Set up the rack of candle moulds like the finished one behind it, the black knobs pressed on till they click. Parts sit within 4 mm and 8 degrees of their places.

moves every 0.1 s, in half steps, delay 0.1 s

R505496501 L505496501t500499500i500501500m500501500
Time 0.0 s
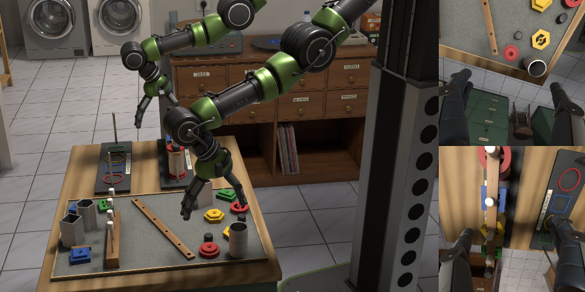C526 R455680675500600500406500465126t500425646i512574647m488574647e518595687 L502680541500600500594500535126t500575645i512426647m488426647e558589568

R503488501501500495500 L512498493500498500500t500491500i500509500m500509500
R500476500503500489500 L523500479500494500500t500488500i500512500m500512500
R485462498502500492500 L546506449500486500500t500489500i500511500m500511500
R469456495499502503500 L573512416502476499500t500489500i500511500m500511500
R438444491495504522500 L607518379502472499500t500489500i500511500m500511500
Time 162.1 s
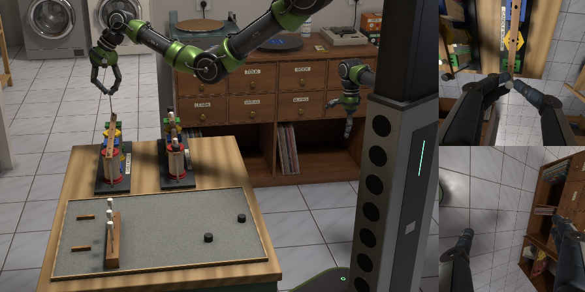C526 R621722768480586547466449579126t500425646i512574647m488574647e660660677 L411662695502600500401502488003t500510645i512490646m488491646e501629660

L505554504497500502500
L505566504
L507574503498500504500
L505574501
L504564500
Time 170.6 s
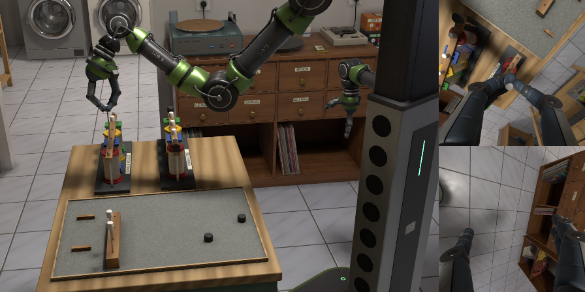C526 R621722768480586547466449579126t500425646i512574647m488574647e660660677 L420652639502600500418502443000t500510645i512498645m488488647e507641636

L481474626503526501500t500493497m500513494
L483478611503522501500t500494497i500497501
L489490589503518501500
L492500568503514501500
L497508544502510499500
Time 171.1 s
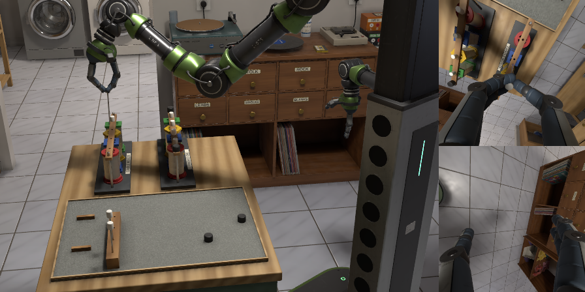C526 R621722768480586547466449579126t500425646i512574647m488574647e660660677 L416648664502600501409503459000t500510644i512498644m488488647e502635647

L498510524500506500500
L500508512
hold
L502500499501500502500
L503498498
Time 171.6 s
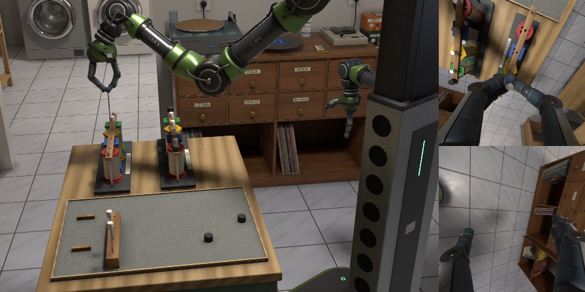C526 R621722768480586547466449579126t500425646i512574647m488574647e660660677 L415650669503600501408503462000t500510644i512498644m488488647e502634650

hold
L503498501t500494498i500496502m500513494
L501506513
L497514530
L497522544
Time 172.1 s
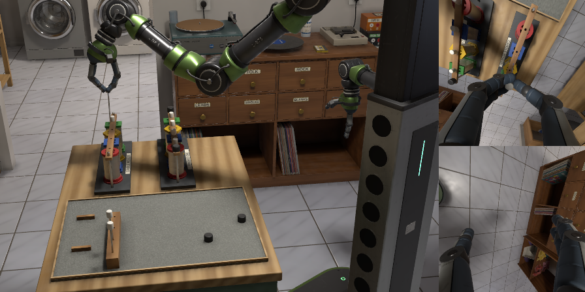C526 R621722768480586547466449579126t500425646i512574647m488574647e660660677 L415650670502600501408503462000t500510644i512497645m488488647e502634650

L495526550
L497528544
L496526533
L500522519
L501518509
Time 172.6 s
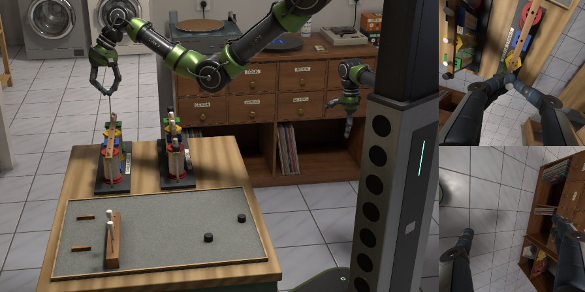C526 R621722768480586547466449579126t500425646i512574647m488574647e660660677 L414656679502600501408503462000t500510644i512497645m488488647e503633654

L503516501
L502514499
L503512498
L502512499
L504510500
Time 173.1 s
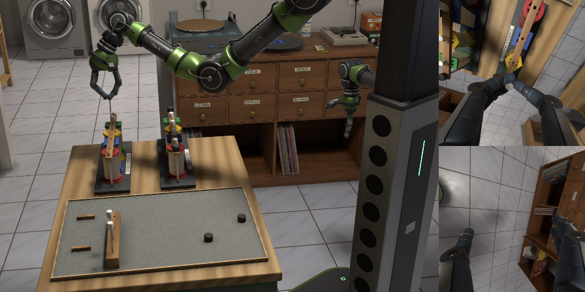C526 R621722768480586547466449579126t500425646i512574647m488574647e660660677 L414660680502600501408503462000t500510644i512497645m488488647e503634654

hold
L504502500
L502500499
hold
hold
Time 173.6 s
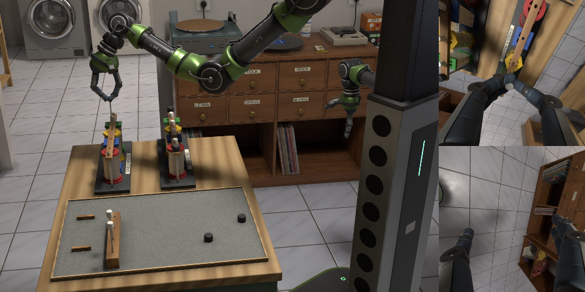C526 R621722768480586547466449579126t500425646i512574647m488574647e660660677 L414662680502600501408502462000t500510644i512497645m488488647e504635654

hold
L504512495503500501500
L504530491504500500500
L503552486509500499500
L501566486509500499500
L501574490512500500500
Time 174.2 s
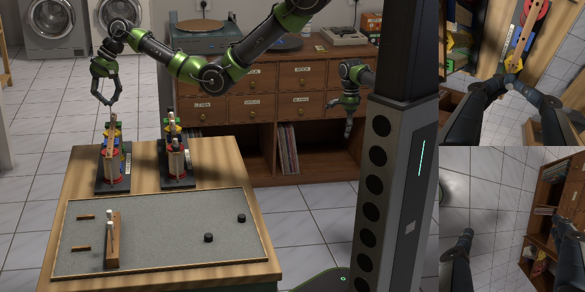C526 R621722768480586547466449579126t500425646i512574647m488574647e660660677 L414666679502600504408504462000t500510644i512497645m488488647e505636652

L502574492
L502564496507500500500
L503554498503500501500
L503538498
L504528500
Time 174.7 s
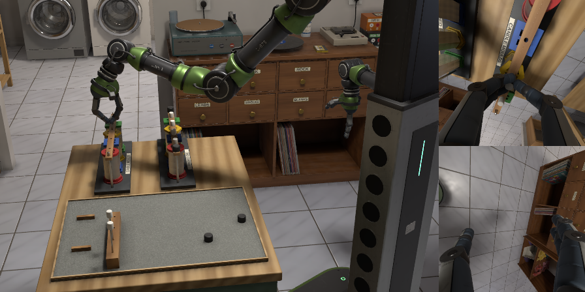C526 R621722768480586547466449579126t500425646i512574647m488574647e660660677 L414681677503600509408506462000t500510644i512497645m488488647e508640649

L503518498
L503510501
hold
hold
hold
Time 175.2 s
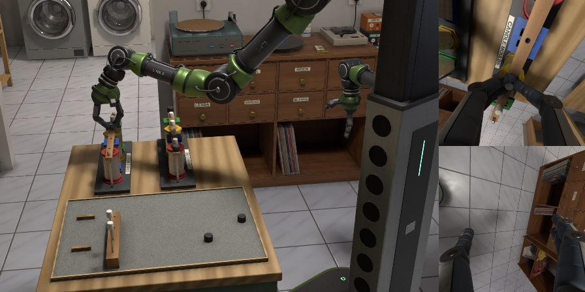C526 R621722768480586547466449579126t500425646i512574647m488574647e660660677 L414686677503600509408506462000t500510644i512497645m488488647e509640649

L502498499t500496498i500498501m500510495
L502500499t500499500i500499501m500504499
Lt500501500i500499500m500499500
L503496498t500502500i500497500m500498500
L503482498t500503500i500495500m500497500
L502466496t500505500i500494501m500497500
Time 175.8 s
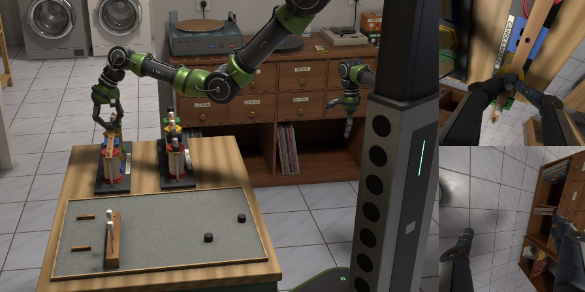C526 R621722768480586547466449579126t500425646i512574647m488574647e660660677 L414686677503600509408506462003t500511645i512498644m488486647e509640649

L505454485500496500500t500513500i500479501m500489499
L510452463500494500500t500516501i500470502m500483499
L517464424497486499500i500471501m500484498
L523476388497482499500i500488501m500494500
L527490360496476498500i500499500m500501500
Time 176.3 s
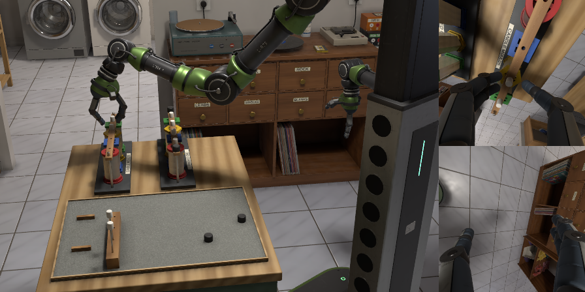C526 R621722768480586547466449579126t500425646i512574647m488574647e660660677 L415678672502600509409506459039t500527645i512471646m488470646e509641647

L531496343496474498500i500504501
L532498338495472499500
L532498338495472499500i500502500
L533500339495472499500
L532500340495472499500
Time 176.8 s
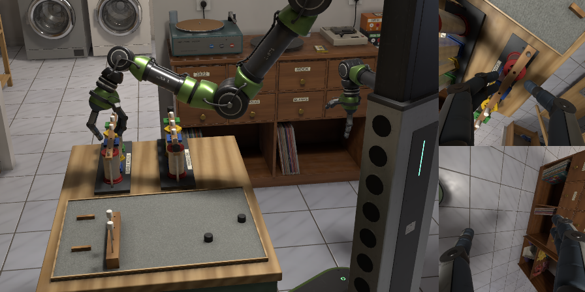C526 R621722768480586547466449579126t500425646i512574647m488574647e660660677 L420677639502600507419505442041t500529646i512471647m488471646e515647635

L532500340496472500500
L533498339496472500500
L532498338496472500500
L532498338495472499500
L532498340495472499500
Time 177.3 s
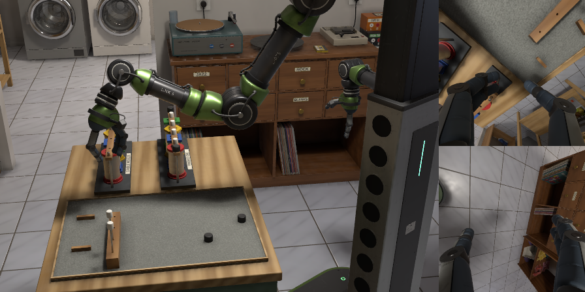C526 R621722768480586547466449579126t500425646i512574647m488574647e660660677 L425678608501600505431504428041t500529646i512471646m488471646e519650623

L533498342496474500500
L531498348496474500500
L530500357496476500500
L526500374496478500500
L522502393497482502500
